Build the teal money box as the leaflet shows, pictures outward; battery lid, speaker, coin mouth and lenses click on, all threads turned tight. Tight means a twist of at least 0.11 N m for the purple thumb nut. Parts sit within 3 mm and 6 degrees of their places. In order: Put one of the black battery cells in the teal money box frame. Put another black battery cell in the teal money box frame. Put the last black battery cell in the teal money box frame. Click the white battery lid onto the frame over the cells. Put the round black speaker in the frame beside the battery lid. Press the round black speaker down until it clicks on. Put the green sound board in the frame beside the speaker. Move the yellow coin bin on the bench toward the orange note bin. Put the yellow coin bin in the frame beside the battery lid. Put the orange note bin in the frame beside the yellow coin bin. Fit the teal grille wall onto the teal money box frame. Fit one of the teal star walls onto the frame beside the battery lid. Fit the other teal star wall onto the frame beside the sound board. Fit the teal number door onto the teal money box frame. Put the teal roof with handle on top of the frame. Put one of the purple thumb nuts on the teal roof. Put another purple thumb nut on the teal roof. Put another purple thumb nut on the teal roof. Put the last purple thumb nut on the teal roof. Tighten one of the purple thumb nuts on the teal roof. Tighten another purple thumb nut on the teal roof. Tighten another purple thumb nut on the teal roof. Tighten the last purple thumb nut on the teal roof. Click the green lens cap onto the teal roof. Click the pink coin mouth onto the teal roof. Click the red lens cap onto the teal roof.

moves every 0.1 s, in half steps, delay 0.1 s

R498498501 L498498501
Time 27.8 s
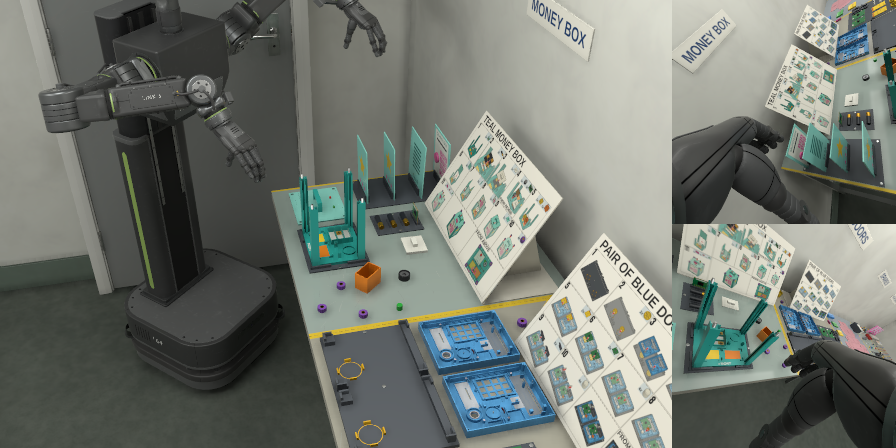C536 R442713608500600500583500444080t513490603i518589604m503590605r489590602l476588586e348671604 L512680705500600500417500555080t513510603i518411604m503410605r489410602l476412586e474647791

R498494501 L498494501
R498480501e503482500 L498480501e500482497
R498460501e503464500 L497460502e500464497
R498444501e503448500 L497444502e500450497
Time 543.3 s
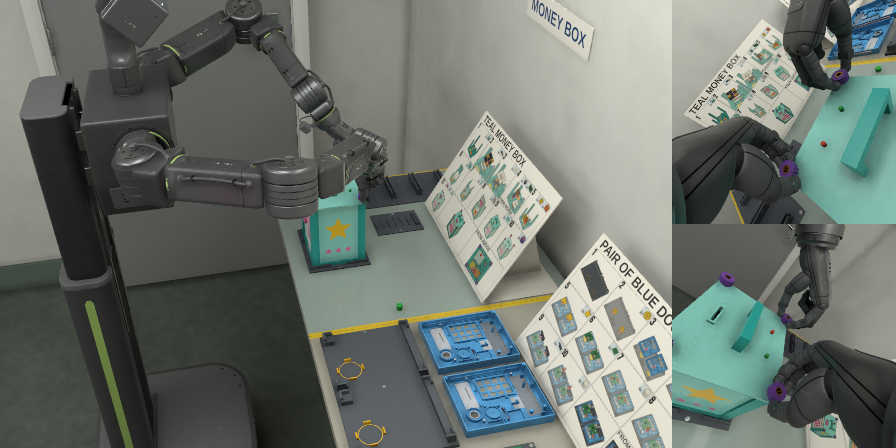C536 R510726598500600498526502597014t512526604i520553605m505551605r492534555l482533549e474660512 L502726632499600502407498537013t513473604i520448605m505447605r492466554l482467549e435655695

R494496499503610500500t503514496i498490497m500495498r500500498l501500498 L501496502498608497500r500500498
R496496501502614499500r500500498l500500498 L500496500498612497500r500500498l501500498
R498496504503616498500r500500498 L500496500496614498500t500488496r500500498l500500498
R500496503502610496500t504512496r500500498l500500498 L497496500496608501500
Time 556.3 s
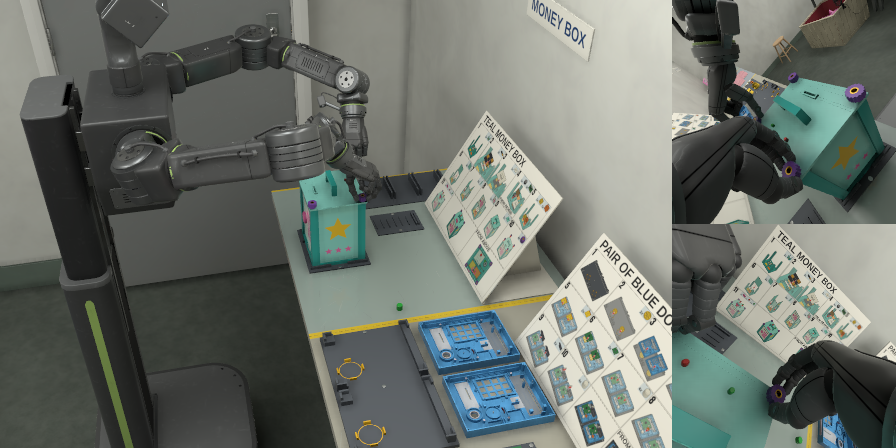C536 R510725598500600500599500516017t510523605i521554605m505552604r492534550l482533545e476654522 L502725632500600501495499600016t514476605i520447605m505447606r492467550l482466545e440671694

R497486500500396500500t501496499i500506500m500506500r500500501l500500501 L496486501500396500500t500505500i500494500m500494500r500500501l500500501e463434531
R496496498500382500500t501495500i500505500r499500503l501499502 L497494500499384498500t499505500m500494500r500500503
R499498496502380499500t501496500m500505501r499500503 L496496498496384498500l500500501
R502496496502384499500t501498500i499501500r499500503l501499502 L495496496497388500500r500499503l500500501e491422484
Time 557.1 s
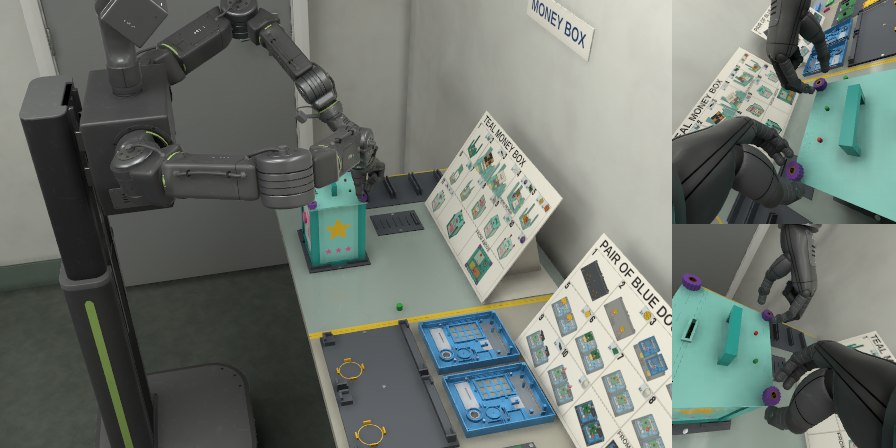C536 R510723598500600498519502598028t512519604i520560605m505559605r492534554l482532548e475666511 L501723632498600501405498530028t513481605i520441605m505441606r492467555l482466547e436651693

R496508501506392501500l500500501 L502506499499394496500l500501503e546500444
R497516502506420501500t500503500i500496500m500496500l500501501e517534556 L500516500500422497500t499495500i500504500m500504500
R497516502503452500500t500505500i500495500m500495500l500501501 L498516501500452497500t499494500i500506500m500506500
R496510501500474500500i500495500m500495500 L498510501502474499500t500494500
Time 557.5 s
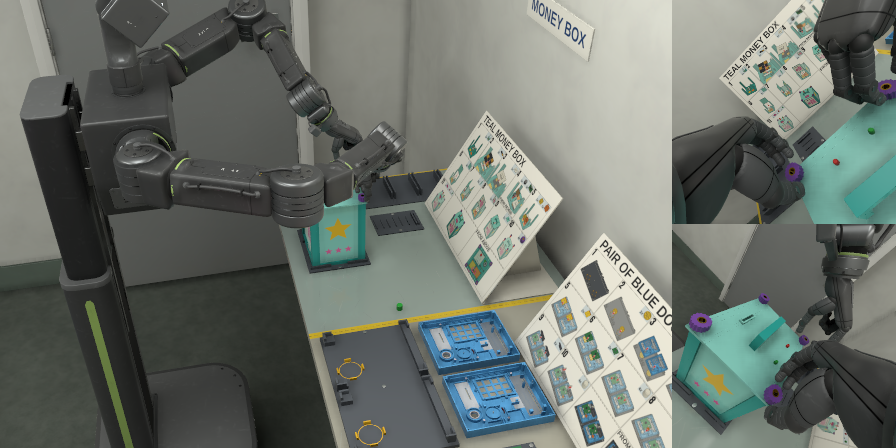C536 R510725598500600500461500592025t512520604i520558605m505558605r492534555l482532549e478673519 L502725632500600500403500474024t513480605i520442606m505442606r492467555l482467550e442652686

R496504501500494500500t500504500i500495500m500495500 L497504500502494499500t500495500i500506500m500506500
R497502500499512498500t500504500i500494500m500495500 L497500500500510500500t500495500i500506500m500506500
R499500498499538498500i500494500m500495500 L497500500500536500500t500500499i499504500m500501500
R499500498499564498500t500502499i500498499m500498499e487478460 L497500500500562500500t501493498i499503499m500503498
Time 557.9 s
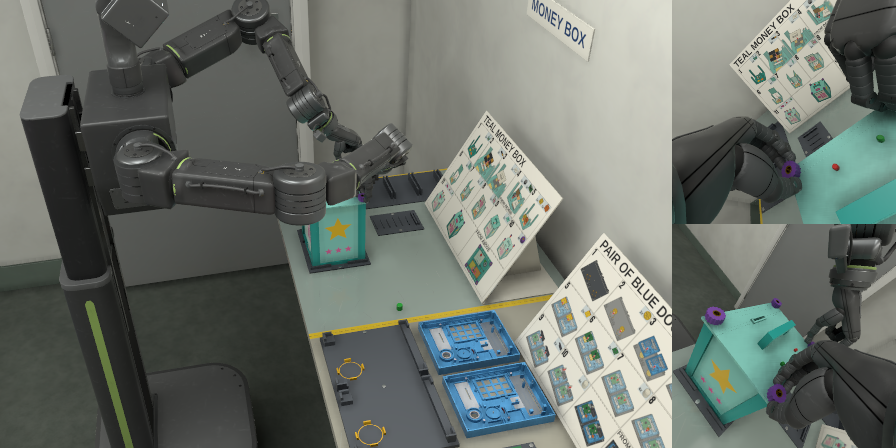C536 R510726598500600500459500591016t512525604i520553606m505553606r492534555l482533550e478673519 L502726632501600500404501471015t513475605i521448606m505447606r492467555l482468550e442652686

R499500498500590500500t501507498i499496498m500496498r500500499l500500499 L497500500500588500500t501487496i498505498m500505497r500500498l501499498
R499500498500606500500t502513496i499493497m500494496r500500497l500500498e480438458 L497500500500604500500t501483495i498507497m500507496e462502546
R499498498502614499500t502514496m500493497l501500498 L496498501500612500500t501485495i499508497m500507497r500500497
R496498498502614499500i498491497l501501498 L497498500500612500500t500486495i499509497m500508497l500500498
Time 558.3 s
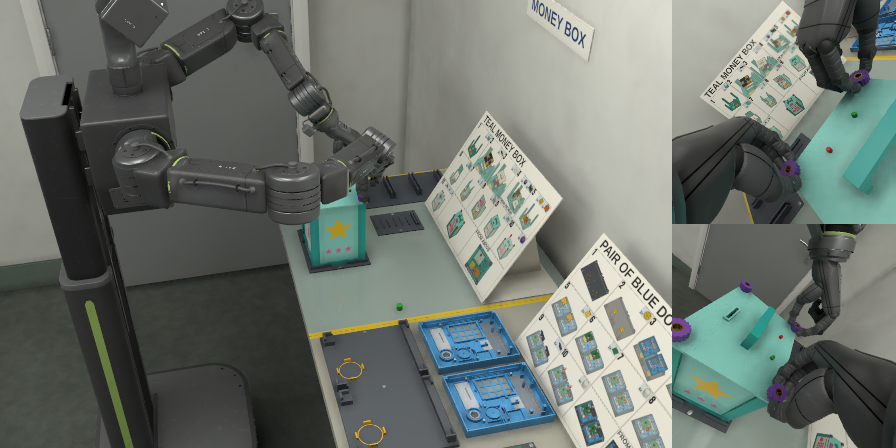C536 R510726598500600498508502600013t512526604i520553605m505551605r492534554l482533549e475664512 L502726632499600501402499520013t513473604i520447606m505447605r492466553l482467548e436653693

R494498499504610499500r500500498l501501498e490440507 L500498500499608498500r500500498e486538529
R494498499504608499500r500500498 L502496499499606498500t500487496m500510496r500500498l500500498
R496498501503610498500t503513496r500500498l500500498 L500496500497608500500
R498496501503614498500 L497496500497614500500m500508497r500500498l501499498
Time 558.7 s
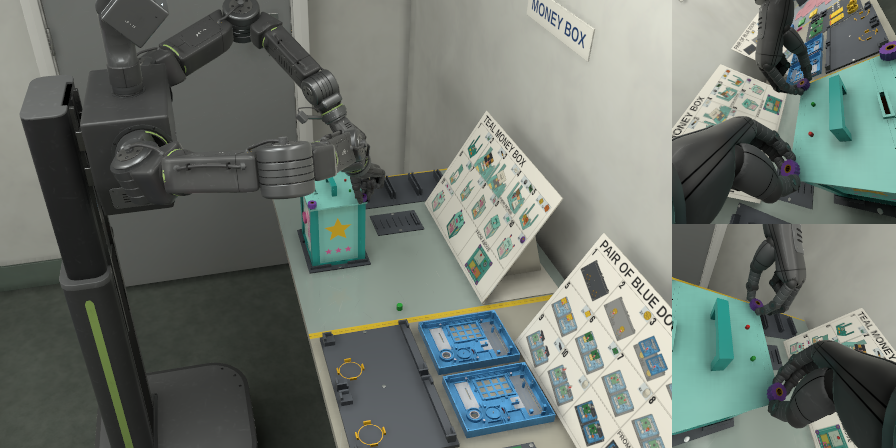C536 R510726597499600499566501575012t511527604i520553605m505550605r492534551l483534546e474656513 L502726632500600502432498574013t513473604i520448606m505448605r492467551l482467546e435661697

R500496503503610498500r500500498l500500498 L497498500496610501500
R500496503500600497500e518492568 L497498500496600501500r500500498l500500498
R500496503500576497500e513484564 L496498498497574500500
R498496501499550498500r500501498l500501499 L496496498497548500500
